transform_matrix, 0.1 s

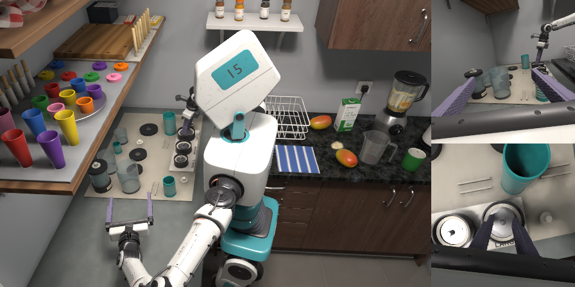R 444 -447 66, 26 -2 -96, -8 -100 0, 42. L 422 172 188, 47 -88 0, -88 -47 0, 128. Base. Camera -104 815 1105, 22 -74 -64, -96 -29 1
right matrix: 0.962 -0.080 0.262 0.444 -0.077 -0.997 -0.021 -0.447 0.263 0.000 -0.965 0.066; gripper: 0.042
left matrix: -0.004 -0.883 0.469 0.422 -0.001 -0.469 -0.883 0.172 1.000 -0.004 0.001 0.188; gripper: 0.128
base: 0.000 0.000 0.000

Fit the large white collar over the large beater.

right matrix: 0.962 -0.080 0.261 0.444 -0.077 -0.997 -0.022 -0.447 0.262 0.001 -0.965 0.066
left matrix: -0.004 -0.883 0.469 0.422 -0.001 -0.469 -0.883 0.172 1.000 -0.003 0.001 0.188
